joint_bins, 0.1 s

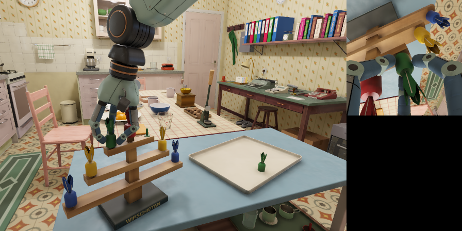R joints -40 28 88 0 45 -23, 432 403 985, 11 22 -97, 45 86 25, 27, tips 0 -23 146, 19 10 146, -17 10 146. Torso joints 252. Base. Camera -51 395 1177, 92 -28 -29, -29 -96 2

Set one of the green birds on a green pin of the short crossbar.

128 128 128 128 128 128 80 128 128 128 128 128 128 128 128 128 128 128 128 128
